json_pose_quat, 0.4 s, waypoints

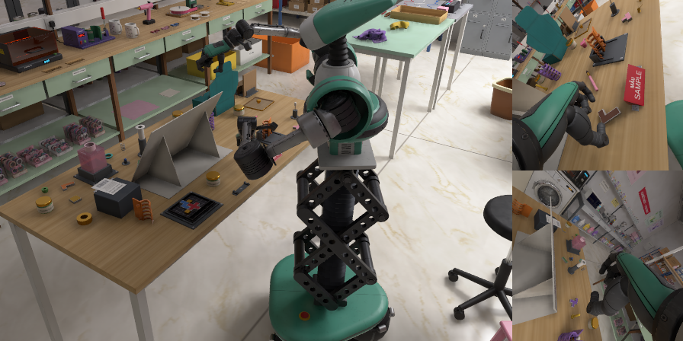R 498 -283 340, 32 -4 -95, 84 47 27, 24, tips 16 20 106, 17 74 108, 6 43 74, -10 40 66, -22 39 60. L 323 -166 36, -1 1 -100, -13 99 1, 30, tips 16 -16 107, 16 -78 108, 6 -44 74, -10 -40 66, -21 -39 60. Base. Camera 186 1487 1004, 6 -84 -53, -100 -7 0
{"right": {"position": [0.498, -0.283, 0.340], "rotation": [0.151, 0.509, 0.845, 0.069], "gripper": 0.024, "thumb": [0.016, 0.020, 0.106], "index": [0.017, 0.074, 0.108], "middle": [0.006, 0.043, 0.074], "ring": [-0.010, 0.040, 0.066], "little": [-0.022, 0.039, 0.060]}, "left": {"position": [0.323, -0.166, 0.036], "rotation": [0.005, 0.065, -0.998, -0.005], "gripper": 0.030, "thumb": [0.016, -0.016, 0.107], "index": [0.016, -0.078, 0.108], "middle": [0.006, -0.044, 0.074], "ring": [-0.010, -0.040, 0.066], "little": [-0.021, -0.039, 0.060]}, "base": [0.000, 0.000, 0.000]}

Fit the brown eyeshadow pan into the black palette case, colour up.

{"right": {"rotation": [0.151, 0.509, 0.844, 0.069], "thumb": [0.016, 0.019, 0.106]}, "left": {"position": [0.324, -0.167, -0.008], "rotation": [0.004, 0.092, -0.996, -0.003], "little": [-0.020, -0.039, 0.060]}}
